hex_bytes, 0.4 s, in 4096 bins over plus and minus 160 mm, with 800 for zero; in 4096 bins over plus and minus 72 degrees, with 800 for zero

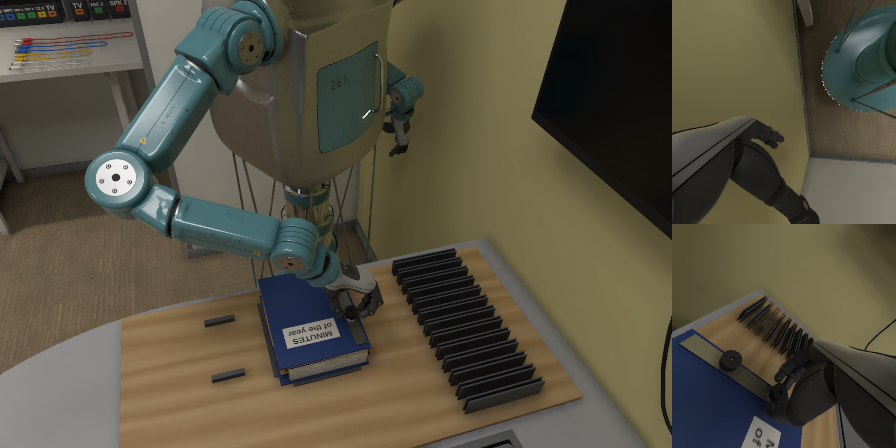R 44 751 615, -1 100 -1, 98 1 18, 27, tips 14 25 124, 24 68 125, 6 66 124. L 151 806 1314, -53 59 61, -65 -75 15, 96, tips 15 12 123, 21 -106 124, 4 -106 125. Base. Camera 1592, 1 66 75, 100 -2 0

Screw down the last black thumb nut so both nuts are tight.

7F67FA7FB7FD7FD2F5B8080080080080080080080081080E800800800800800800000800800800800800800800800800800800800
